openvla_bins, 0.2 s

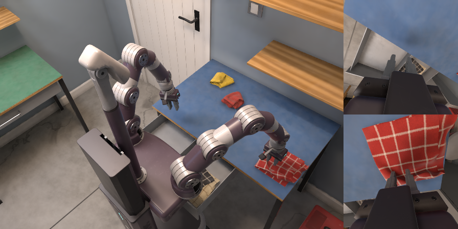R 494 225 1405, 13 61 78, 70 50 -51, 27. L 11 -41 1574, 23 65 72, 91 12 -40, 30. Base. Camera 2066, -9 -64 -76

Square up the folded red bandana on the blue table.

123 113 126 127 130 127 119 128 128 128 128 128 128 81 128 128 128
